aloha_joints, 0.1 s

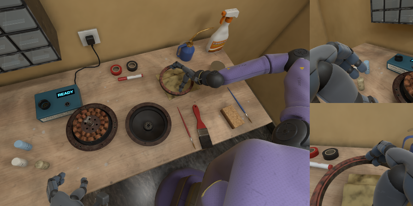R joints 23 92 -43 122 16 -43 140, 482 -452 91, 55 37 -75, 58 -81 3, 83, tips 4 -23 94, 26 107 95, 7 107 95. L joints 69 35 -56 110 30 -72 91, 603 109 230, 37 -52 -77, -92 -33 -22, 44, tips 17 -11 106, 26 -70 106, 7 -70 106. Torso joints 357. Camera 413 40 793, 13 -42 -90, -91 -42 7
[1.212, 0.609, -0.970, 1.912, 0.519, -1.249, 1.594, 0.53, 0.017, -0.011, 0.106, 0.026, -0.070, 0.106, 0.007, -0.070, 0.106, 0.408, 1.602, -0.758, 2.131, 0.274, -0.750, 2.449, 1.00, 0.004, -0.023, 0.094, 0.026, 0.107, 0.095, 0.007, 0.107, 0.095, 0.357]

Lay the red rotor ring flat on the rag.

[1.211, 0.609, -0.970, 1.912, 0.519, -1.249, 1.594, 0.53, 0.017, -0.011, 0.106, 0.026, -0.070, 0.106, 0.007, -0.070, 0.106, 0.382, 1.642, -0.796, 2.058, 0.228, -0.668, 2.522, 1.00, 0.017, -0.050, 0.062, 0.026, 0.113, 0.092, 0.007, 0.138, 0.064, 0.357]
